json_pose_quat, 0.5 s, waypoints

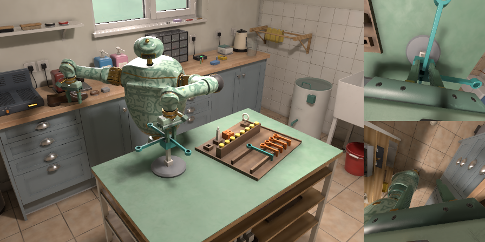R 336 -392 185, -2 0 -100, 1 -100 0, 60. L 566 293 181, 0 0 -100, 82 -57 0, 24. Base. Camera 1688 721 904, -84 -28 -47, -31 95 -1
{"right": {"position": [0.336, -0.392, 0.185], "rotation": [0.002, -1.000, -0.007, 0.008], "gripper": 0.060}, "left": {"position": [0.566, 0.293, 0.181], "rotation": [0.001, 0.887, 0.462, 0.000], "gripper": 0.024}, "base": [0.000, 0.000, 0.000]}

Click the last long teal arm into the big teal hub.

{"left": {"position": [0.554, 0.318, 0.210], "rotation": [0.000, 0.885, 0.465, 0.000]}}
